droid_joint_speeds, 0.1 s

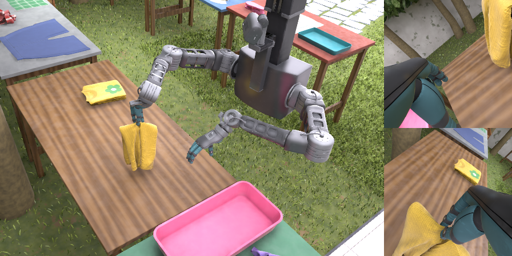R joints 105 26 -99 64 81 -115 138, 637 -255 286, 9 11 -99, -24 -96 -12, 0, tips 15 41 125, 22 54 127, 2 50 125, -13 47 122. L joints 95 41 -93 119 51 -66 68, 532 41 221, 16 -5 -99, -93 33 -17, 96, tips 15 10 124, 21 -104 124, 4 -105 125, -13 -105 121. Torso joints 291. Base. Camera 1448 777 1335, -58 -51 -63, -69 72 6

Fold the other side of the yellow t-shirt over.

[0.31, 0.09, -0.41, 0.10, 0.15, 0.13, -0.39, 1.00, 0.000, 0.000, 0.000, 0.000, 0.000, 0.000, 0.000, 0.000, 0.000, 0.000, 0.000, 0.000, 0.00, 0.00, 0.00, 0.00, 0.00, 0.00, 0.00, 0.00, 0.000, 0.000, 0.000, 0.000, 0.000, 0.000, 0.000, 0.000, 0.000, 0.000, 0.000, 0.000, 0.002, 0.000, 0.000, 0.00]
